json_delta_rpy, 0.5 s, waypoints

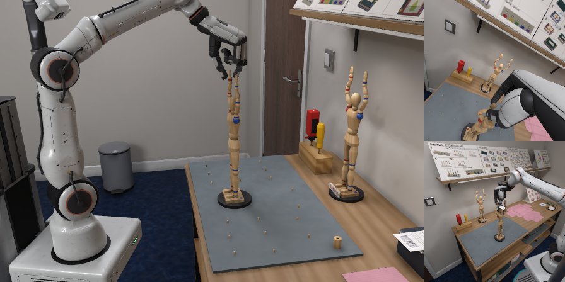R 471 343 448, 3 13 -99, 99 13 5, 5, tips 21 48 176, 23 85 178, 9 64 101, -14 59 90, -30 55 83. Camera 626 -925 697, -16 92 -35, 99 16 -3

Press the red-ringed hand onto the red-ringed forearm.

{"arm": {"position": {"x": 1.9, "y": -1.4, "z": 0.5}, "rotation": {"roll": 0.9, "pitch": 0.1, "yaw": 3.3}, "thumb": {"thumb_x": -0.1, "thumb_y": -0.3, "thumb_z": 0.0}, "index": {"index_x": -0.2, "index_y": -0.4, "index_z": -0.1}, "middle": {"middle_x": 0.2, "middle_y": -1.6, "middle_z": 3.9}, "ring": {"ring_x": 0.0, "ring_y": -1.7, "ring_z": 3.4}, "little": {"little_x": 0.1, "little_y": 0.8, "little_z": 2.0}}}
